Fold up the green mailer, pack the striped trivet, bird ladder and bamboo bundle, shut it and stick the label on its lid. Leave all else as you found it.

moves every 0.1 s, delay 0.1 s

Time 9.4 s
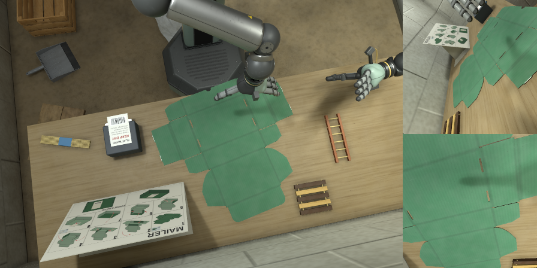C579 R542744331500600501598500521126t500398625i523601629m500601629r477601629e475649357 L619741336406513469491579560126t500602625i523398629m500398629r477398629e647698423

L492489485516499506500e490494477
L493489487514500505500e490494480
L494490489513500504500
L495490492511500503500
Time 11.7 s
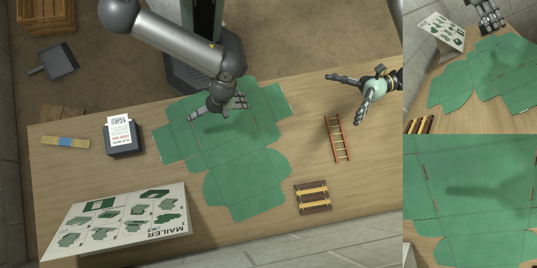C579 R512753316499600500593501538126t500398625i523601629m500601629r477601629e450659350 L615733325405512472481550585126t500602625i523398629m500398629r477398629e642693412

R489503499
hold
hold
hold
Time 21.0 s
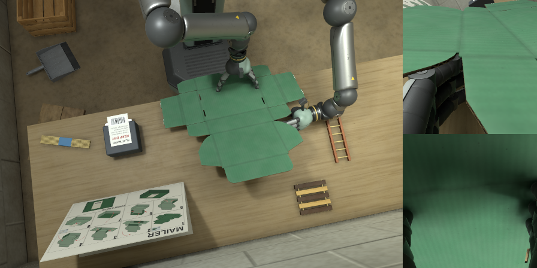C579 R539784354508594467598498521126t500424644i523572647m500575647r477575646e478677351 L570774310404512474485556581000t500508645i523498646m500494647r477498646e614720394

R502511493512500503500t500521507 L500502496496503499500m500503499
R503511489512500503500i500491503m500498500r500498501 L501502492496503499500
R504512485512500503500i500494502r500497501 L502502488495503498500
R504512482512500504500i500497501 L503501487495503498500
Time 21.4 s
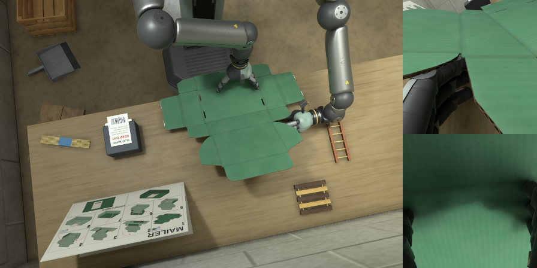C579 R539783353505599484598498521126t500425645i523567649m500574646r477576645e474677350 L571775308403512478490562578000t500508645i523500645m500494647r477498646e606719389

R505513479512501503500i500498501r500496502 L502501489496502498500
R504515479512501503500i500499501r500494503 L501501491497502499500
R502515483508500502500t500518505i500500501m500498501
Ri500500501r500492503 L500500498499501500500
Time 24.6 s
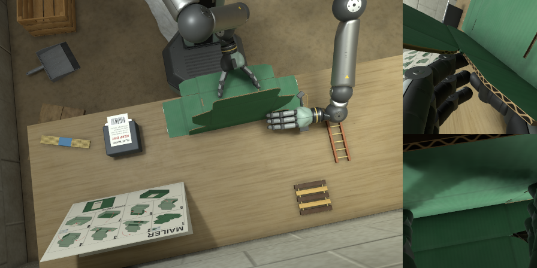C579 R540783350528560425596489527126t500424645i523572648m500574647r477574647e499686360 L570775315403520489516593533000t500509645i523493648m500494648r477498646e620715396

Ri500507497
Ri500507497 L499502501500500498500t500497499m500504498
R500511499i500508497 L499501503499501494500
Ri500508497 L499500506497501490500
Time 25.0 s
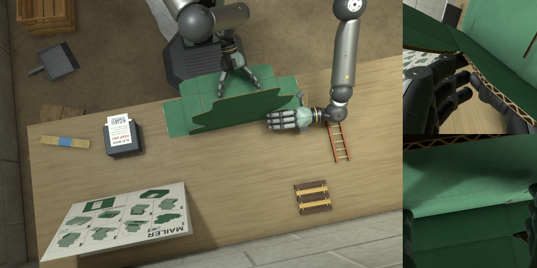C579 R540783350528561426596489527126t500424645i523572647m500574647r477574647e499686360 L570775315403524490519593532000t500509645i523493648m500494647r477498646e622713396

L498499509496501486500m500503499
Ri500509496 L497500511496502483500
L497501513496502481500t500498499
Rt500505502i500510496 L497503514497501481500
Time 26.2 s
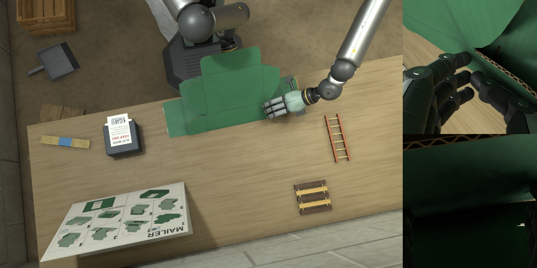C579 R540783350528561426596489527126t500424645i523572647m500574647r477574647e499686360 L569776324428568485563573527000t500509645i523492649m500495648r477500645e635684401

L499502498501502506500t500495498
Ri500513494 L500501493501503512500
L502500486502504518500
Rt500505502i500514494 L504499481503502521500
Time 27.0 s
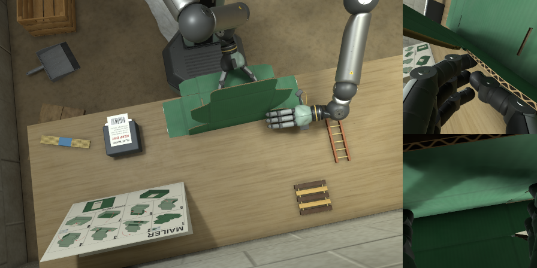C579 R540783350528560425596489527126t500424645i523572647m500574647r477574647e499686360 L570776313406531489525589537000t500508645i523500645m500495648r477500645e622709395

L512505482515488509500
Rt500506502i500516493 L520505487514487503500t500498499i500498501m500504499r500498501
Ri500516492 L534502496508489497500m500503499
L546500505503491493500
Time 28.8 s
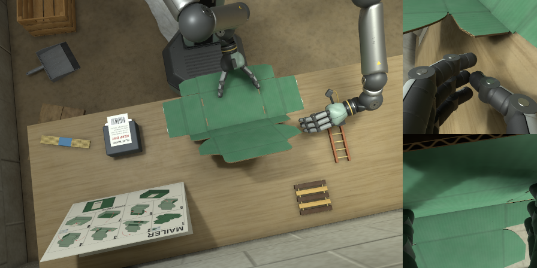C579 R540783350528560425596489527126t500425645i523573647m500574647r477574647e499686360 L603777312414540470518581556000t500508644i523498646m500494648r477498646e631707403

Ri500520490
hold
R500508499t500505502e499504501 L499500504
R500501499i500520489e503494502 L498499515498501500500t500497499m500504498
R499493497502500499500i500520489e496483497 L497498528495502501500
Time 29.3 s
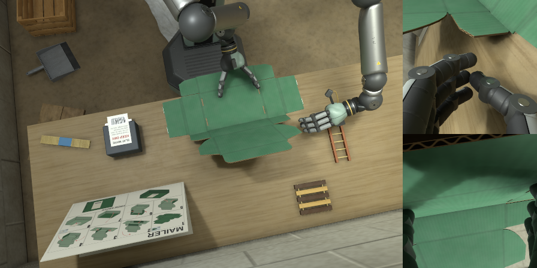C579 R539783350527561425596490527126t500427646i523578645m500574647r477574647e501684361 L602777315414540470519581555000t500508644i523498646m500494647r477498646e635706406

R496482493507500501500t500502501e473466485 L494495542493502501500e532490540
R489477489514501503500t500498499i500492505e449456477 L490493551492503501500
R484485485520501506500t500496498i500484509 L488494555492503501500
R484492480524500508500t500496498i500484508 L489493552492504501500t500498499m500503499
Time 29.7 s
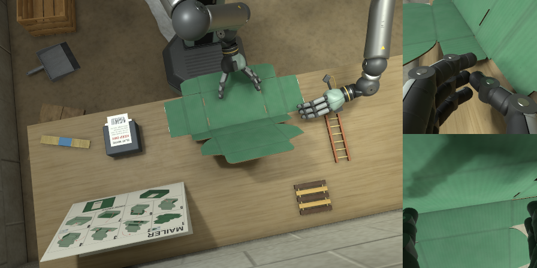C579 R538777346523572434597491524126t500428647i523587640m500574647r477574647e484669354 L600775331412536469519587546000t500508644i523498646m500494647r477498646e648701426

R486498478526499509500 L490497552492504501500
R487498477527499509500 L492497552492504502500
R486498478527499509500e472494497 L493496551492504502500
R485500479526500509500 L492496552492504501500
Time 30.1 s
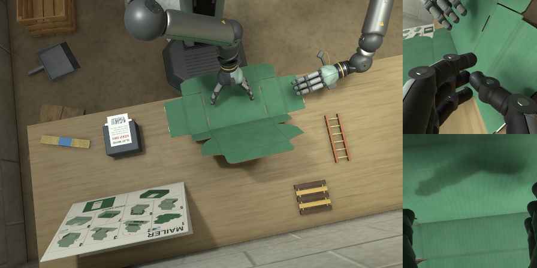C579 R531776337512593466597496522126t500425645i523575646m500574647r477574647e464663350 L596773354410531469520592534000t500508644i523498646m500494647r477498646e654697444

R485505480524500509500 L491496552492504501500
R488509483520500507500 L490498552492503502500
R493513491512500504500 L489501550492503502500
R497515498505500502500 L488509548492502502500
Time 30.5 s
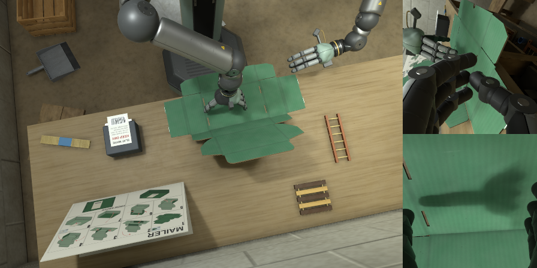C579 R526779329500600497597500523126t500425645i523574646m500574647r477574647e466668349 L592772376408526470520595522000t500508644i523498646m500494647r477498646e655693459

R497515501 L486521541492499502500
R498513501 L483534534493497503500
R499511501 L482541526494495503500e496525484
R499509501 L480544520495494503500m500504498
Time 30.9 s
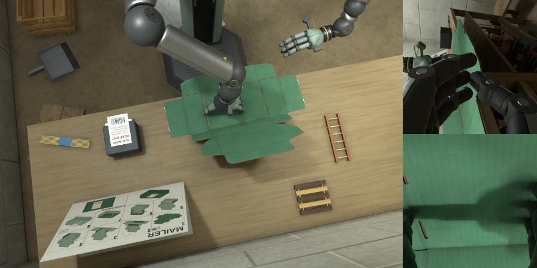C579 R526784329500600499597500523126t500425645i523574646m500574647r477574647e466671349 L585783392408520465517598511000t500508644i523498646m500494647r477498646e654699459

L476542514496494503500
Rt500499499i500501500 L471536509497494502500
Rt500503501i500499501m500498501r500498501 L465524501498494501500m500503499
Rt500507502i500497501m500496501r500496501 L460514496499495500500
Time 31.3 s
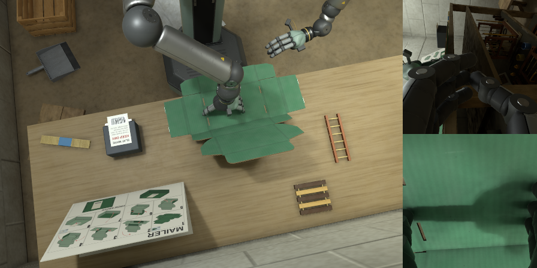C579 R526784329501600499597499523126t500424644i523575646m500574646r477574647e465671349 L574800397411514457512599507000t500508644i523498646m500494647r477498646e650715453

Rt500506503 L458507491499495500500
Ri500497501m500498501r500498501 L458504490500496500500
Rt500504502i500498501m500499501 L458503489500496500500e489518485
Rt500503502r500499501 L461502490500496499500
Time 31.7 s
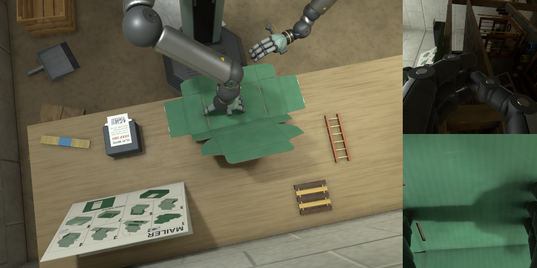C579 R526784329501600500597499523126t500424645i523574646m500573647r477573647e466671349 L556803393414513451511599507000t500508644i523498646m500494647r477498646e645724448

Rt500502501i500499501 L468501492m500504498
R499508501r500499500 L478502495501498500500
Rm500501500r500500499 L489501498m500504499
Lm500504499
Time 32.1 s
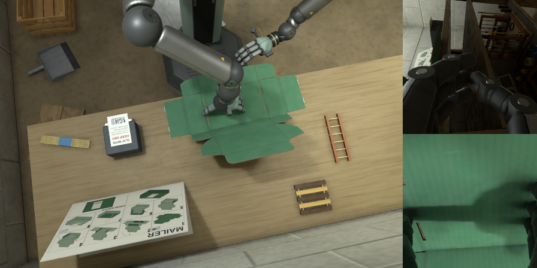C579 R526784329501600500597499523126t500424645i523574647m500573647r477573647e466671349 L544804390416513448511599508000t500508644i523498646m500494647r477498646e642728445

Rt500502501
Ri500499500
Lm500503498
Rt500501500
L499499500
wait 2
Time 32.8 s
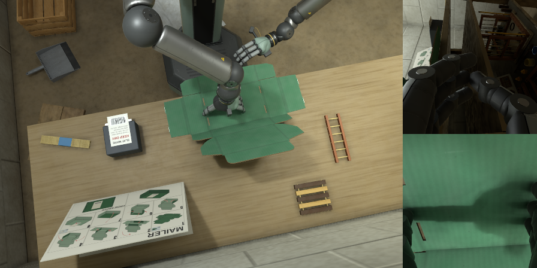C579 R526784329501600500597499523126t500424644i523574646m500574647r477574646e466672349 L544804390416513447511599508000t500508644i523498646m500494647r477498646e642728445

hold
R499509501500501501500
R498510502500501500500
R497510505
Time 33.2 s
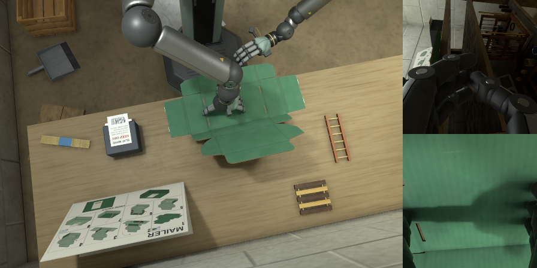C579 R526784329502600500597498523126t500423644i523574646m500573647r477573646e465672349 L544804390416513447511599508000t500508644i523498646m500494647r477498646e642728445

R496510510e502502500
R495510518500501501500
R494510525501502501500
R493509526 L499499501m500504499
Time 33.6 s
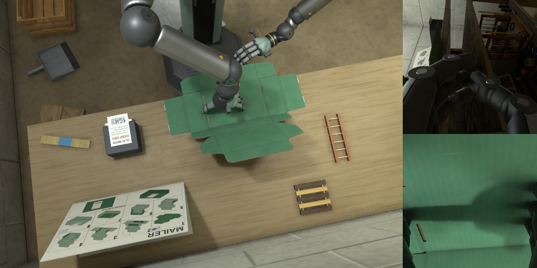C579 R525785335502600499598498520126t500423644i523575646m500574647r477574646e463671348 L544804390416513447511599508000t500508644i523498646m500494647r477498646e642728445

R493509524500501501500
R494509520
R494509517
R495509513
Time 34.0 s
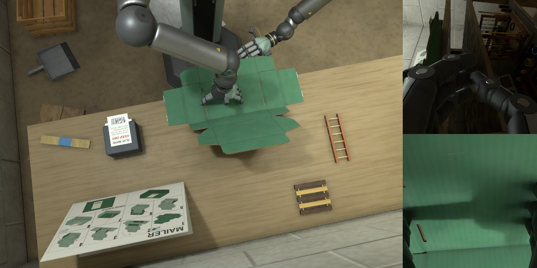C579 R524785340502600499598498519126t500423644i523575646m500575647r477574646e461670348 L544804390416513447511599508000t500508644i523498646m500494647r477498646e642728445

hold
hold
hold
R496511506 L497494496
L495487491
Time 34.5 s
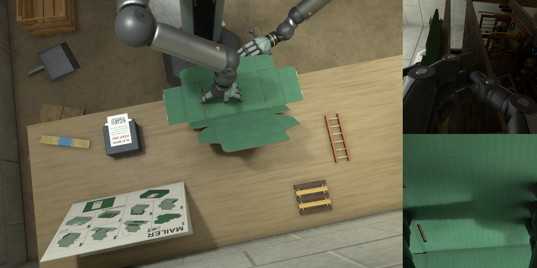C579 R524785341502600499598498519126t500423644i523575646m500575647r477574646e461670348 L544804390416513447511599508000t500508644i523498646m500494647r477498646e642728445

R496512506 L494481490499501499500
L493476492498501499500
L494471496498501498500
L495470500497501497500
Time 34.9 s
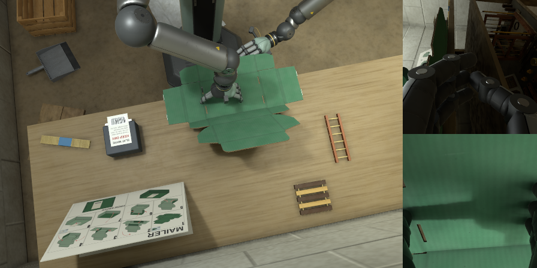C579 R524785341502600499598498519126t500423644i523575646m500575647r477574646e461670348 L542795386416513448512599506000t500508644i523498646m500494647r477500645e645723445

L497470498496501496500e510480501
L500472493497501495500
L502474485501501494500
L503477480505500495500
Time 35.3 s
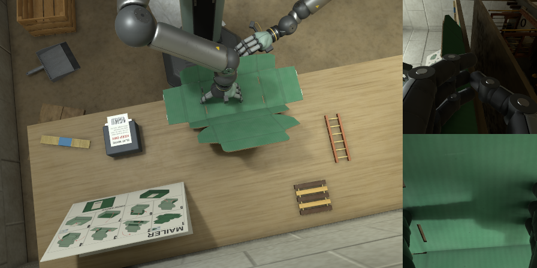C579 R524785341502600499598498519126t500423644i523575646m500575647r477574646e461671348 L542782383416518448519598503000t500508644i523498646m500494647r477501645e649714446

L503481478509499495500
L503484478513498493500
L502488480515497492500
L502492481516496491500
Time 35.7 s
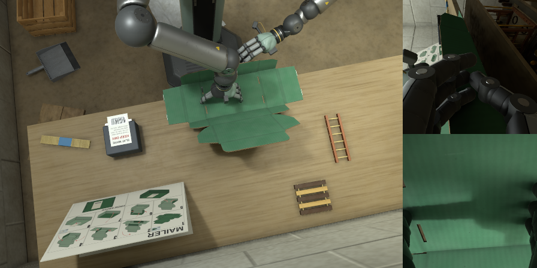C579 R524785341502600499598498519126t500423644i523575646m500575647r477574646e461670348 L543775375420533450526594521000t500508644i523498646m500494647r477501645e652706445

L501495483516496490500
L502497483516496489500m500503499
L502499484515496489500
L502500485514495488500e495486471
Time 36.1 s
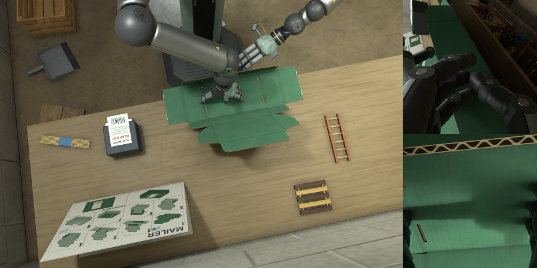C579 R524785341502600499598498519126t500423644i523575646m500575647r477574646e461671348 L544774369429555457537582543000t500508644i523498646m500494647r477501645e652701439

L501502485514494488500e492487466
L501503485514494488500
L502504488512495489500
L502503491508496492500
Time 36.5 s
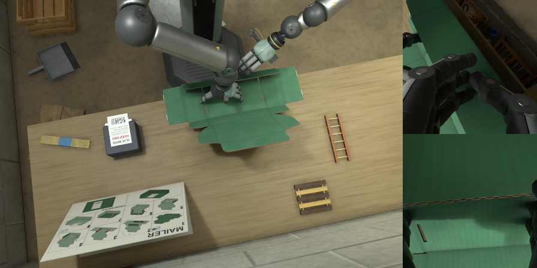C579 R524785341502600499598498519126t500423644i523575646m500575647r477574646e461670348 L544775365440571464544568559000t500508644i523498646m500494647r477500645e648696425

L501503494505497495500m500504499
hold
Lm500504498
Lm500504498
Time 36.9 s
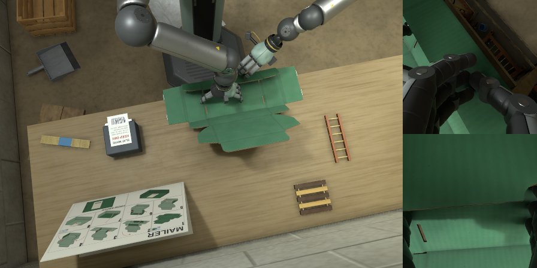C579 R524785341502600499598498519126t500423644i523575646m500575647r477574646e461670348 L544775364445576467546562564000t500508644i523498646m500494647r477499645e647695422

L502502497500499500500t500499500i500498501m500502499r500497502
L501499501498498506500t500521506i500475507m500480505r500476507
L500495506495497512500t500562501i500435502m500435500r500434503
L498491516494496518500t500587484i500414487m500418488r500406486
L496490523495495522500i500431481m500431481r500418475
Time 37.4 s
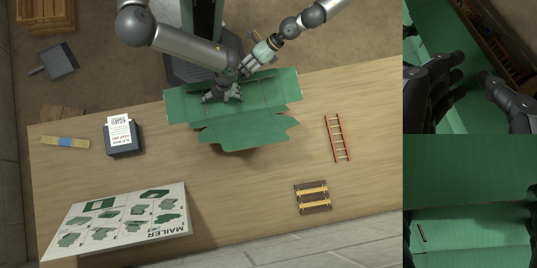C579 R524785341502600499598498519126t500423644i523575646m500575647r477574646e461670348 L544773366437567461536570562066t500540651i523458653m500456653r477461653e651698433

L496493527497494520500t500546477i500461482r500456478
L497497529500493517500t500523483i500479485m500479485r500482487
L508498530505493514500t500512490i500489491
L523496530509493512500t500506494
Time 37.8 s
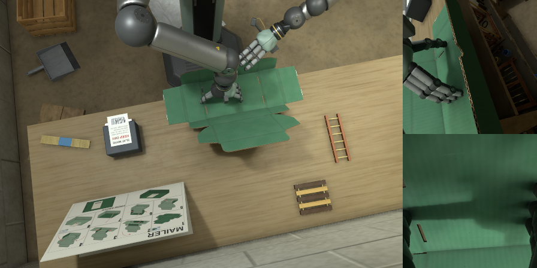C579 R524785341502600499598498519126t500423644i523575646m500575647r477574646e461670348 L543770378425547454510577562126t500598630i523402632m500402632r477399630e654700450

L536494528512492509500r500499499
L544492524513492508500
L548491522514492507500
L548492521514493507500
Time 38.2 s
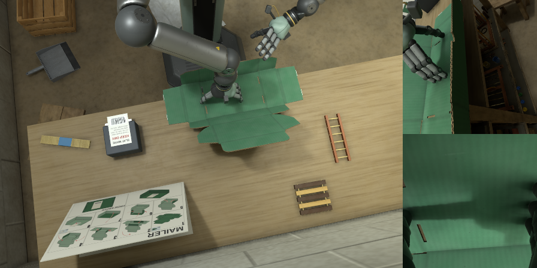C579 R524785341502600499598498519126t500423644i523575646m500575647r477574646e461670348 L560767390424545453492566575126t500602625i523400630m500400630r477399629e655687473

L548492519514492507500e491476545
L548494514515492507500e490482537
L544498499515491508500e494493517
L538504482515491508500e502503496
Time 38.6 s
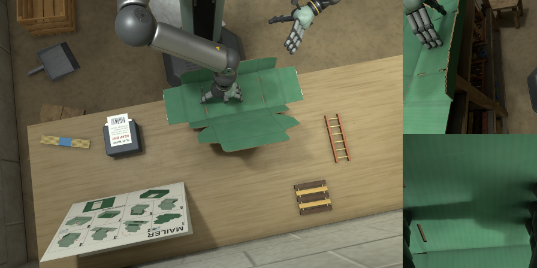C579 R524785341502600499598498519126t500423644i523575646m500575647r477574646e461671348 L581764397425547453475546585126t500602625i523400630m500400630r477399629e651679488

L531508469514491507500
L525510463513491506500
L522510462512492506500
L522510463512492506500
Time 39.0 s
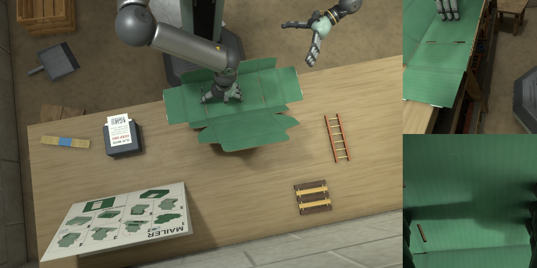C579 R524785341502600499598498519126t500423644i523575646m500575647r477574646e461671348 L595768384426548453459524588126t500602625i523400630m500400630r477399629e654684477

L523510463512491505500
L522510464511491505500
L518508470509493504500
L513506478507495503500
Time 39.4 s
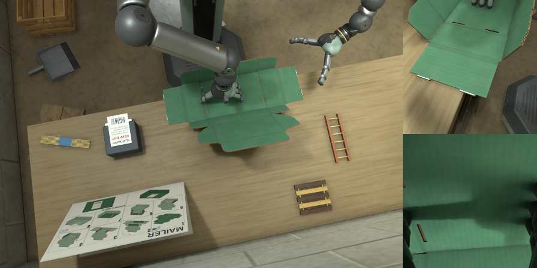C579 R524785341502600499598498519126t500423644i523575646m500575647r477574646e461670348 L605773368427549452447505585126t500602625i523400630m500400630r477399629e656689465

L506503488
L501500497501499500500
hold
hold
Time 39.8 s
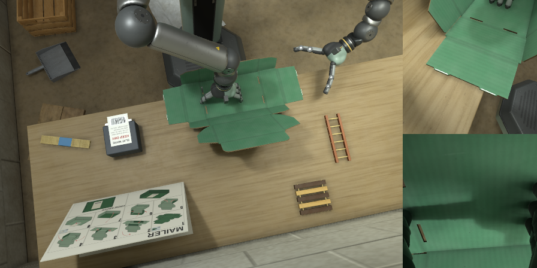C579 R524785341502600499598498519126t500423644i523575646m500575647r477574646e461670348 L608774364428550452445499583126t500602625i523400630m500400630r477399629e656690463

hold
hold
L492506499
L484512497
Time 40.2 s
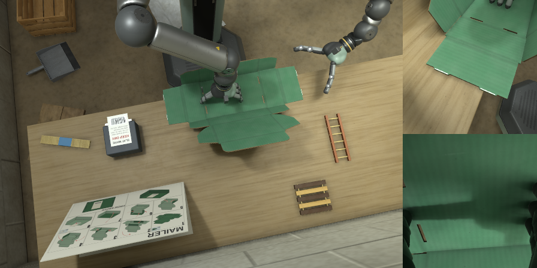C579 R524785341502600499598498519126t500423644i523575646m500575647r477574646e461671348 L606776363428550452445500583126t500602625i523400630m500400630r477399629e656690462

L475514496
L470513495
L468508494e499505484
L469502494
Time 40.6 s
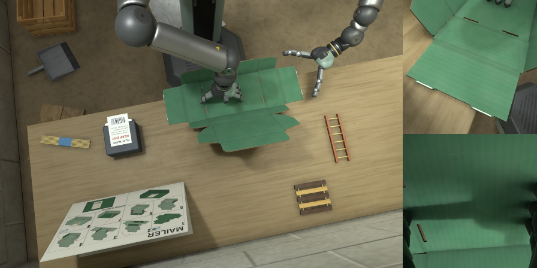C579 R524785341502600499598498519126t500423644i523575646m500575647r477574646e461670348 L595780361428550452445500583126t500602625i523400630m500400630r477399629e655694456

L475498489500502500500
L479500484500504500500
L488500478500506500500
L493500475500508500500
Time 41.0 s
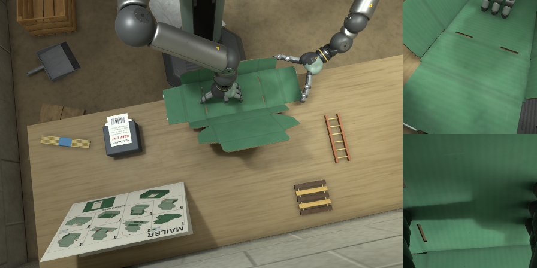C579 R524785341502600499598498519126t500423644i523575646m500575647r477574646e461670348 L586780354425550456449499586126t500602625i523400630m500400630r477399629e654697447

L495499473500509499500
L494499475500510499500
L489499486500513500500
L486499496500515500500
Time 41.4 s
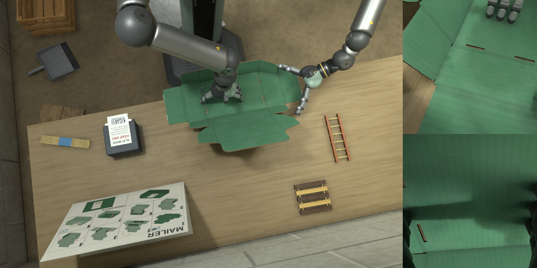C579 R524785341502600499598498519126t500423644i523575646m500575647r477574646e461670348 L583780345418550472467500594126t500603625i523400630m500400630r477399629e651699433

L486499501500514500500
L489499502500510500500
L494499502500505499500
L497499501500502499500
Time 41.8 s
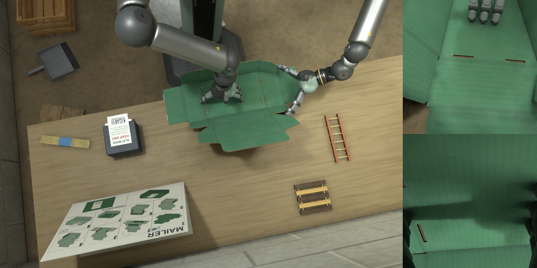C579 R524785341502600499598498519126t500423644i523575646m500575646r477574646e461670348 L580780346416550482479500598126t500603625i523400630m500400630r477399629e648698426

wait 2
Lm500497498
hold
Lm500497498
L498500500m500501500
Lm500501501
hold
L498499501
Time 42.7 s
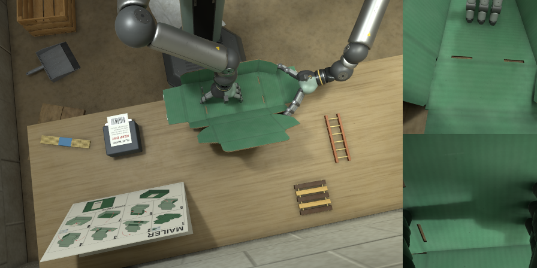C579 R524785341502600499598498519126t500423644i523575646m500575647r477574646e461670348 L579780346415551482480500598126t500603625i523400630m500397628r477399629e648698425

hold
L498499502i500504503m500501501r500504503
L498499504i500506504r500506504
L498499506
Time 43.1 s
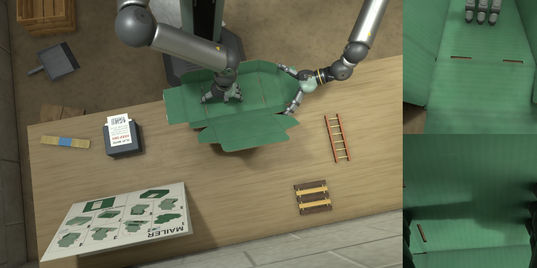C579 R524785341502600499598498519126t500423644i523575646m500575647r477574646e461670348 L579780347416550482479500598126t500603625i523402631m500397628r477402631e648698426

L498499508i500499499r500505502
L498499508i500499499r500505502
L499500508r500505503
L499500508r500506504
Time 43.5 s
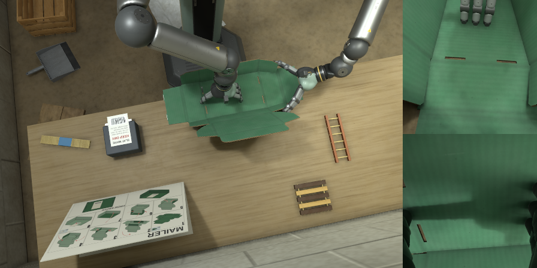C579 R524785341502600499598498519126t500423644i523575646m500575647r477574646e461670348 L579779350416551482479500598126t500603625i523402631m500397628r477409635e649698429

L499498508
L499498508r500504503
L499498507r500504503
L499498505
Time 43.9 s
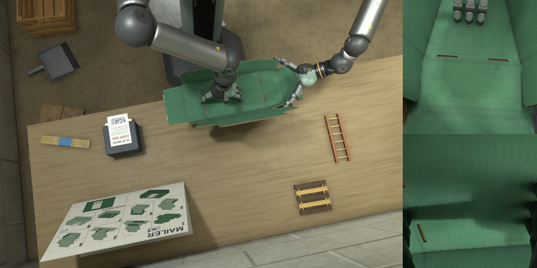C579 R524785341502600499598498519126t500423644i523575646m500575647r477574646e461670348 L579779353416551482479500598126t500602625i523402631m500397629r477414639e650697431

L500498503r500504503
Lr500504503
Lr500504503
L500498500r500505503
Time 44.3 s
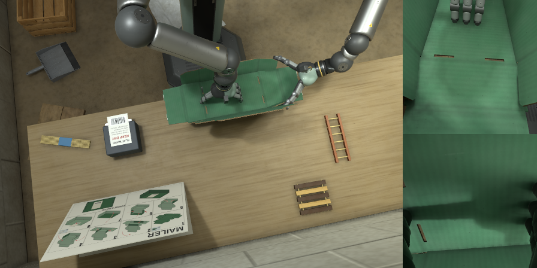C579 R524785341502600499598498519126t500423644i523575646m500575647r477574646e461670348 L579778353416551482479500598126t500602625i523402631m500397629r477418642e651697432

Lr500506503
L499499500t500496503i500502501m500502501r500503501
Lt500488509i500507505m500506505r500507503
Lt500480513i500511507m500510507r500512504
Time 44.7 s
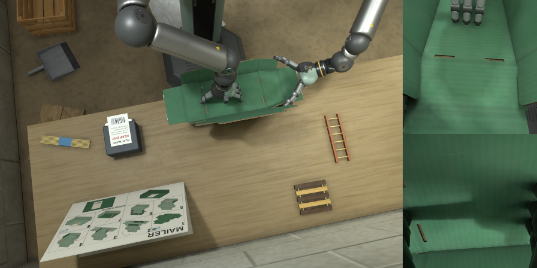C579 R524785341502600499598498519126t500423644i523575646m500575647r477574646e461670348 L579778353416551482479500598126t500597629i523405633m500401631r477423644e651697432

Lt500480513i500512508m500510508r500514505
Lt500479511i500514507m500512507r500514505
L498500501500501500500t500481509i500514506m500513506r500513504
Lt500482508i500516507m500515506r500513503
